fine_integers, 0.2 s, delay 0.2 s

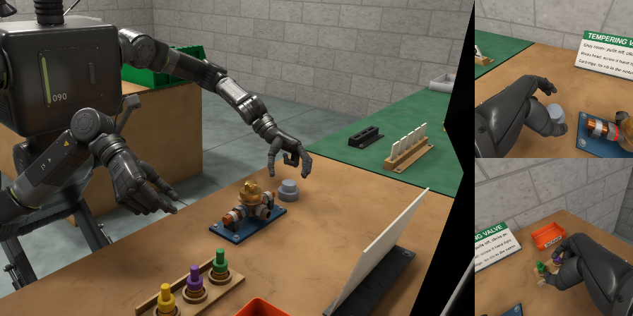R 497 -47 162, 54 54 -64, 71 -71 0, 19, tips 15 23 124, 15 70 125, 6 44 75, -10 40 66, -22 39 59. L 482 372 75, 43 -52 -74, -81 -58 -6, 70, tips 15 -4 124, 24 -88 126, 6 -91 125, -10 -41 62, -22 -40 56. Base. Camera 1042 -486 563, -60 69 -40, 75 66 2
49736,-4686,16210,-23902,-9912,-11142,1853,1518,2343,12388,1527,7002,12491,618,4389,7456,-1021,3994,6594,-2164,3942,5942,48216,37196,7502,23844,-12554,9701,7027,1509,-408,12416,2371,-8763,12578,590,-9107,12549,-991,-4079,6241,-2151,-3992,5609,0,0,0

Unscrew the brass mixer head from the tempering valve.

49794,-4741,16162,-23900,-9908,-11137,1886,1530,2310,12394,1514,6999,12491,606,4318,7409,-1040,4018,6663,-2135,3945,5925,48099,34317,12601,21822,-20708,3850,6570,1454,-574,12427,2371,-8736,12578,659,-8693,12535,-991,-4079,6441,-2151,-3992,5809,-9,-2,3
